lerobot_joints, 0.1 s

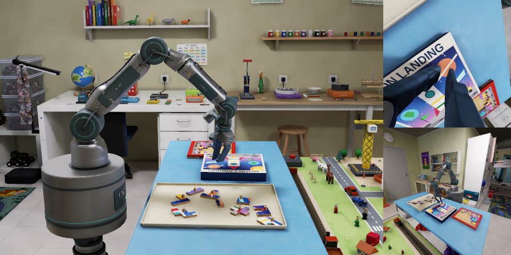R joints -11 38 96 19 57 -45, 545 172 885, -22 23 -95, -67 67 32, 16. Torso joints 137. Base. Camera 753 -1665 1475, -16 96 -24, 99 17 -1
{"j1.pos": -11.5, "j2.pos": 38.3, "j3.pos": 96.3, "j4.pos": 18.7, "j5.pos": 56.7, "j6.pos": -45.4, "grip.pos": 17, "t1.pos": 136.7, "forward.pos": 0.0, "left.pos": 0.0, "turn_left.pos": 0.0}

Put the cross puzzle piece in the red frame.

{"j1.pos": -5.9, "j2.pos": 39.8, "j3.pos": 93.0, "j4.pos": 14.6, "j5.pos": 60.1, "j6.pos": -52.2, "grip.pos": 17, "t1.pos": 136.7, "forward.pos": 0.0, "left.pos": 0.0, "turn_left.pos": 0.0}
